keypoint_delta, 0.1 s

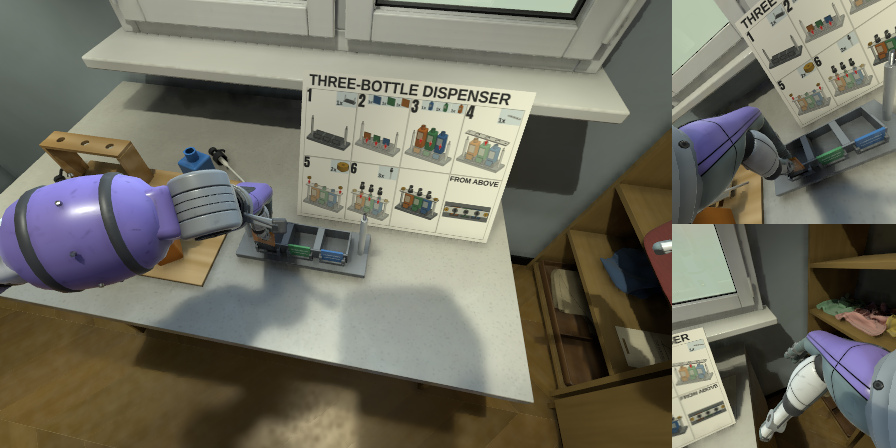R 453 330 241, -43 78 46, 74 0 67, 96, tips 15 -12 123, 21 106 124, 4 106 125, -13 107 122. L -129 474 329, 0 100 -1, -6 -1 -100, 0, tips 15 -37 125, 18 -50 125, 6 -45 63, -10 -43 55. Base. Head 3 54. Camera 573, 0 81 58, 100 0 0

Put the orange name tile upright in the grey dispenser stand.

R500500500t500500500r500500500 L498501500503499500503499500t505485495i501510496m500500500r500500500 B500500500 E500499
